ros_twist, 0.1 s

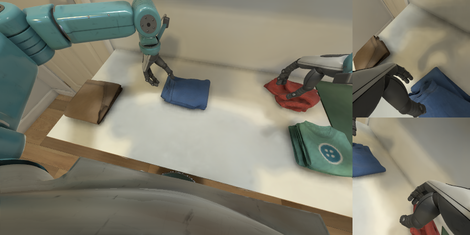R 509 -280 162, 0 0 -100, 97 26 0, 42, tips 15 19 124, 21 75 126, 4 75 125. L 537 145 86, 0 -55 -83, 0 -83 55, 70, tips 15 -5 124, 21 -89 125, 4 -89 125. Base. Head 12 62. Camera 178 14 452, 46 10 -88, 21 -98 0

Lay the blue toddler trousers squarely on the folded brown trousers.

right_twist: {linear: {x: 0.000, y: 0.000, z: 0.000}, angular: {x: 0.00, y: 0.00, z: 0.00}}
right_gripper: {position: 0.042}
right_thumb: {thumb_x: 0.000, thumb_y: 0.000, thumb_z: 0.000}
right_index: {index_x: 0.000, index_y: 0.000, index_z: 0.000}
right_middle: {middle_x: 0.000, middle_y: 0.000, middle_z: 0.000}
left_twist: {linear: {x: 0.008, y: -0.015, z: -0.014}, angular: {x: 0.31, y: 0.03, z: 0.00}}
left_gripper: {position: 0.070}
left_thumb: {thumb_x: 0.000, thumb_y: 0.000, thumb_z: 0.000}
left_index: {index_x: 0.000, index_y: 0.000, index_z: 0.000}
left_middle: {middle_x: 0.000, middle_y: 0.000, middle_z: 0.000}
cmd_vel: {linear: {x: 0.000, y: 0.000}, angular: {z: 0.00}}
head: {pan: 0.00, tilt: 0.00}
